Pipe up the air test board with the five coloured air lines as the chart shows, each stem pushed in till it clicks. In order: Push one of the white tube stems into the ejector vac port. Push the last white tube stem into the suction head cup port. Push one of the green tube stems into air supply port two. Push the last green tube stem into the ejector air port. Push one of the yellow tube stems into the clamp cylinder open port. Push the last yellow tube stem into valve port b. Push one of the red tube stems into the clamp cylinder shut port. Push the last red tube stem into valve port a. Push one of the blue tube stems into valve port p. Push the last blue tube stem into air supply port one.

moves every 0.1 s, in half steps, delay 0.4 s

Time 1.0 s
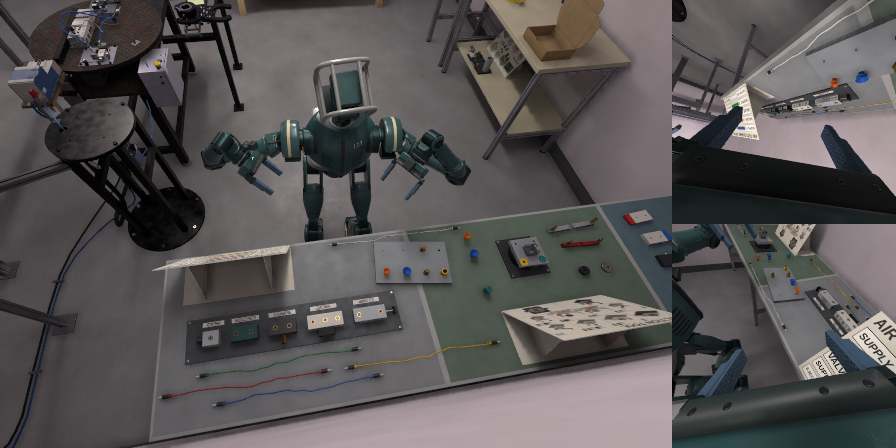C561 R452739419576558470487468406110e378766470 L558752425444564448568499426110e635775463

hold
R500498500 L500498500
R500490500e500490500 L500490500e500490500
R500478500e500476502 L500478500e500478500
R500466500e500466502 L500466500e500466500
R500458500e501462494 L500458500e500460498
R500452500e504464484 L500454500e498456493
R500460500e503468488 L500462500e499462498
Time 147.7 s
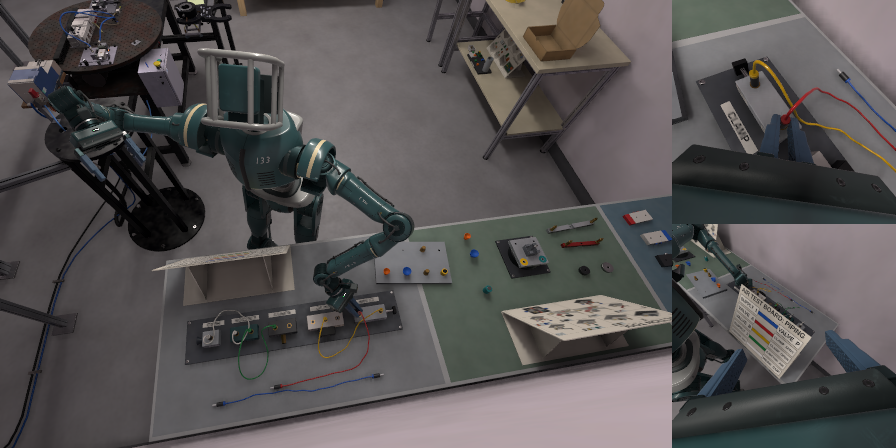C561 R354688391556558441449468420110e309715467 L527798321560568458443500418012e552718366

hold
L494524503
L496514502
L498506500
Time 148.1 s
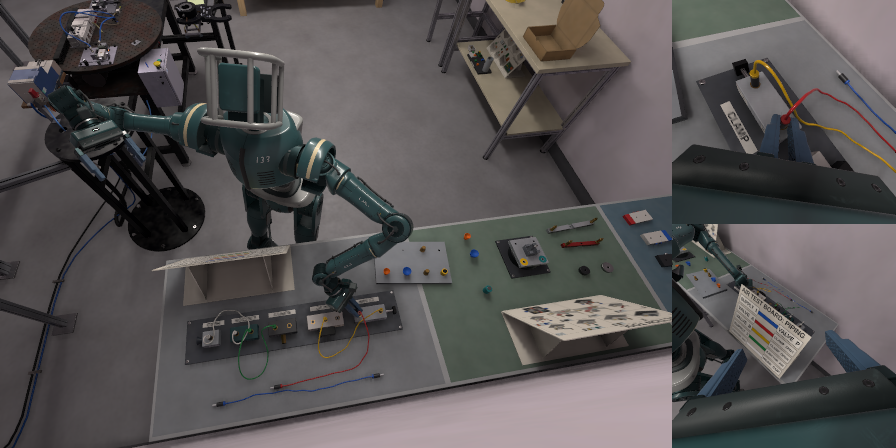C561 R354688391556558441449467420110e309715468 L527798321561567458444499417012e552719366

L500500498
L500498498
hold
hold
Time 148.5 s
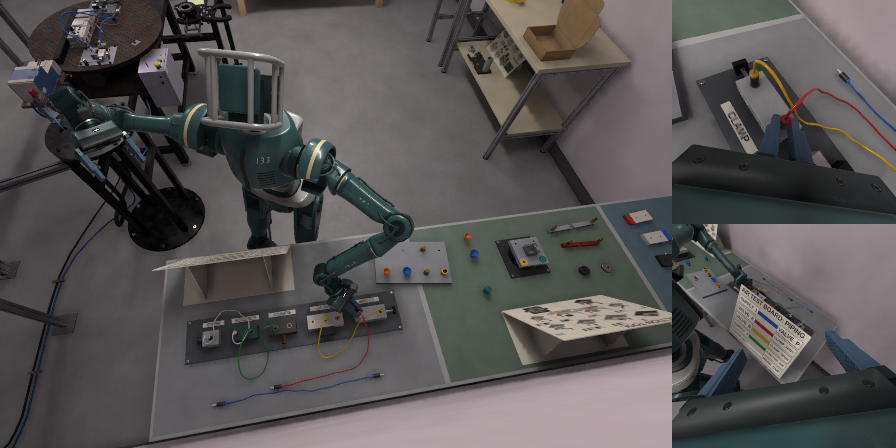C561 R354688391556558441449468420110e309715468 L527798321560569459443500418012e553719367

L500500500
L500502500500500500515
hold
hold
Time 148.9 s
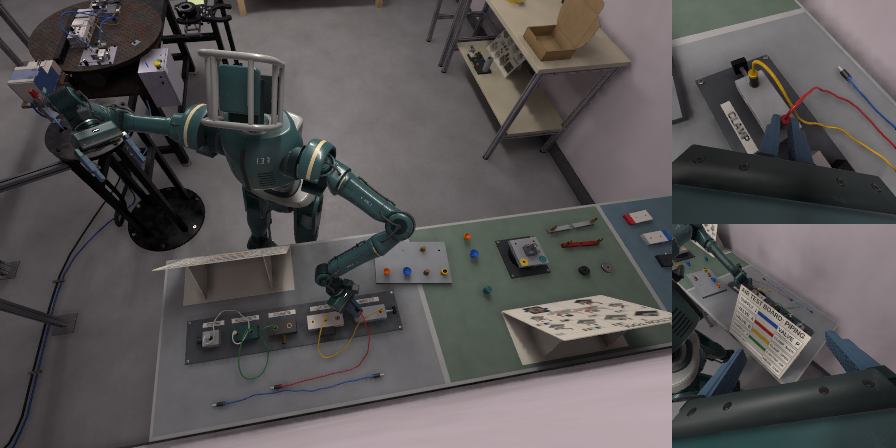C561 R354688391556558441449468420110e309715467 L527798321558571460442500418012e554719368

hold
L498498502
L487478510
L476456517500500500504
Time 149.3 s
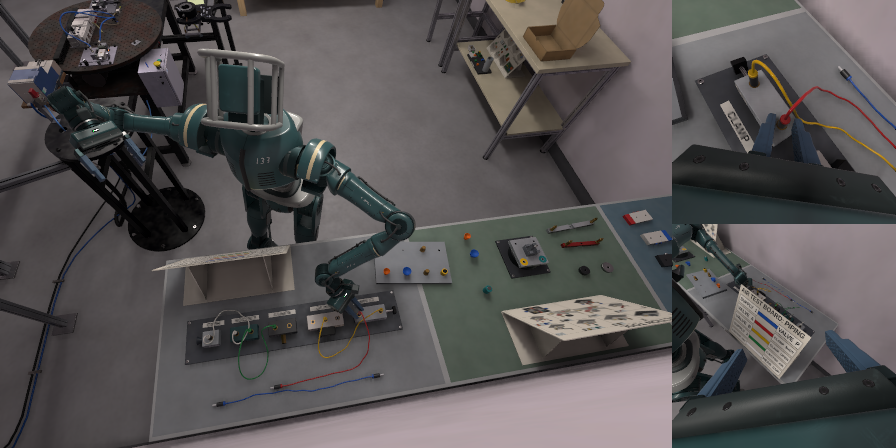C561 R354688391556558441449468420110e309715467 L527798321558571460442500418027e554718368

L477444515
L487444510
L496464504
hold
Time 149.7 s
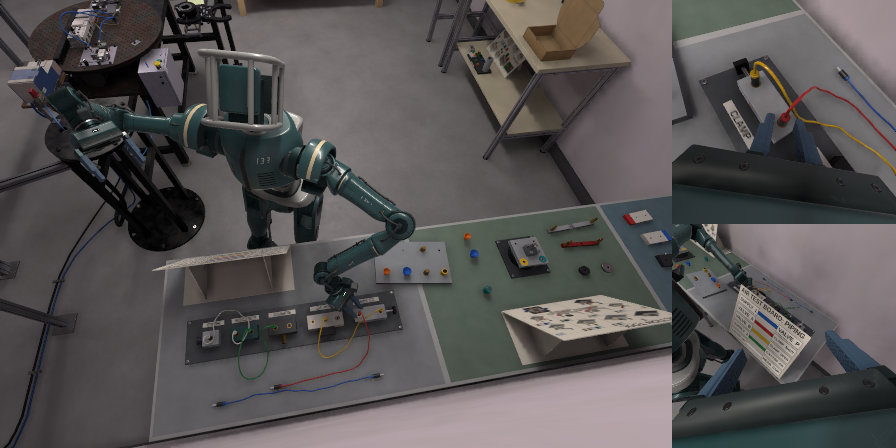C561 R354688391556558441449468420110e309715467 L525795322558571459442500418027e554718368

hold
hold
hold
L500500500
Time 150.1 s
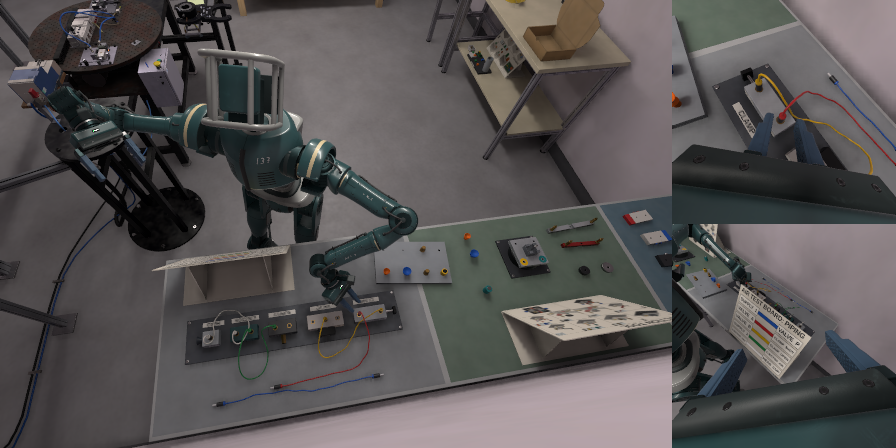C561 R354688391556558441449468420110e309715467 L523785324558571459442500418031e556716371

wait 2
L478490480500492516503
L457478460498482532507
L444474448499476542500
L439476442499474546503
L437480441499472548500e483486474
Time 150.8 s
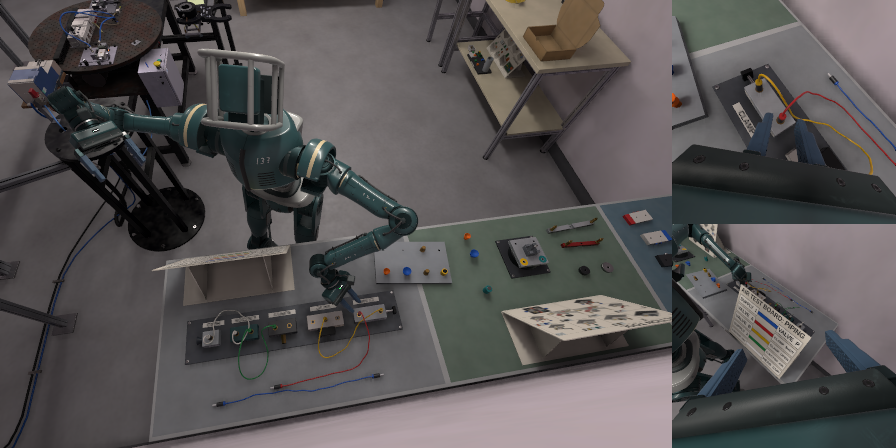C561 R354688391556558441449468420110e309715467 L522785324557572460443500418031e556716370

L437486439499472548504e479486474
L437492441499474546500
L441496444497476545503
L446500450496476541500
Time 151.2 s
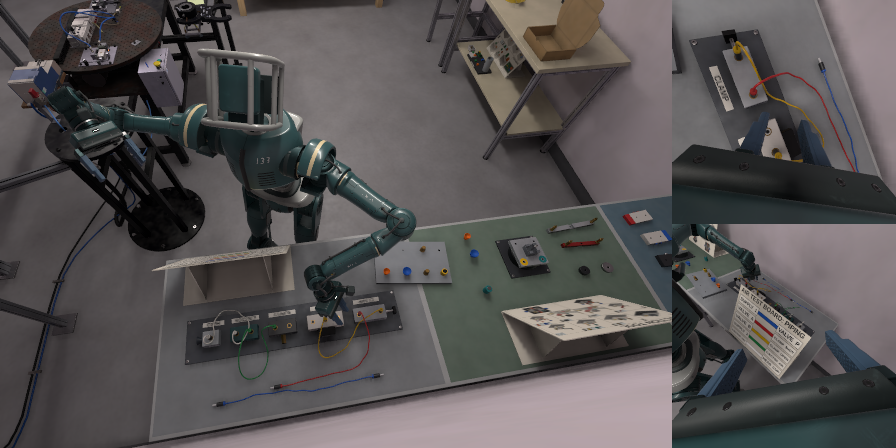C561 R354688391556558441449468420110e309715467 L510780312538587468462484409041e553714367

L448502449498478540503
L446506446499478542500
L439508440499474544503
L437514437499472548500
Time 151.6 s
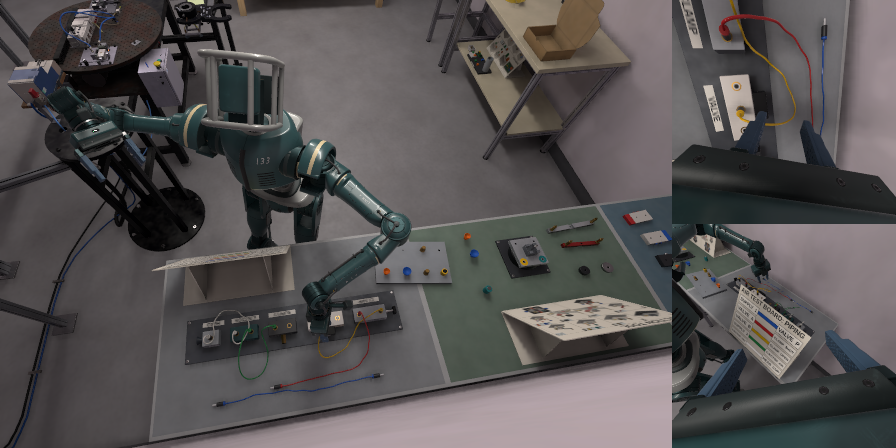C561 R354688391556558441449468420110e309715467 L495779298510596473492474404048e547713360

L437518437497472549500e471518477
L439522436497472549500
L438526434497474547500
L438534434497472547500
